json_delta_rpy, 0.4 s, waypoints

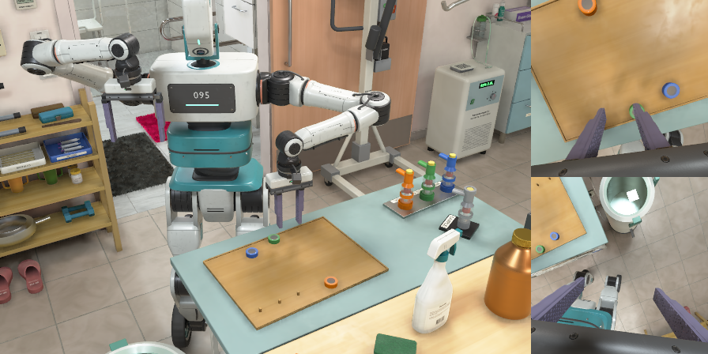R 321 -160 361, 0 0 -100, 1 -100 0, 128. L 340 268 91, -1 0 -100, 39 -92 0, 51. Base. Camera 1713 281 1030, -87 -5 -50, -5 100 -2

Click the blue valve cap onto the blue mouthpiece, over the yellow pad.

{"right": {"position": {"x": -0.1, "y": -0.1, "z": 0.1}, "rotation": {"roll": 0.1, "pitch": 0.1, "yaw": 0.0}}, "left": {"position": {"x": 58.4, "y": -110.5, "z": -35.4}, "rotation": {"roll": 0.1, "pitch": -0.4, "yaw": -4.4}}}
